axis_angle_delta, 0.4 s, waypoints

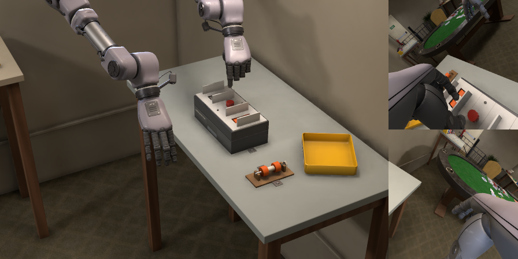R 621 44 166, 0 0 -100, 100 0 0, 96, tips 15 -12 123, 26 105 124, 5 106 125, -16 106 122, -40 102 103. L 377 344 178, 0 0 -100, -98 22 0, 17, tips 16 -22 124, 22 -63 124, 5 -43 74, -11 -40 65, -27 -38 59. Base. Camera 1946 -332 1124, -79 28 -55, 35 94 -2

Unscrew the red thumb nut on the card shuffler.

right position: 0.0 0.0 0.0
left position: -0.1 0.1 0.0; gripper: 1.7; thumb: -0.1 -0.2 0.1; index: 0.0 -0.7 0.1; middle: 0.0 -0.1 0.1; ring: 0.0 0.1 0.1; little: 0.0 0.0 0.1
base: 0.0 0.0 0.0
